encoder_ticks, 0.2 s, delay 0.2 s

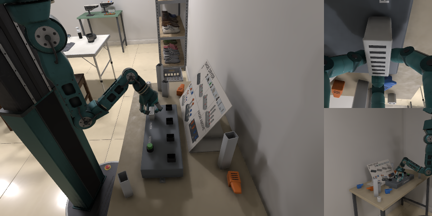R joints -42 -5 129 -22 -92 -118, 324 216 91, 0 34 -94, -94 32 11, 26, tips 0 -22 151, 22 13 153, -14 8 151. Torso joints 668. Base. Camera 553 -496 689, -19 76 -62, 98 20 -6
1568,1986,3521,1801,998,701,26,0,-22,151,22,13,153,-14,8,151,668,0,0,2048

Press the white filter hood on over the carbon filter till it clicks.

1570,1986,3523,1803,997,699,41,0,-29,152,26,15,152,-25,15,152,668,0,0,2048
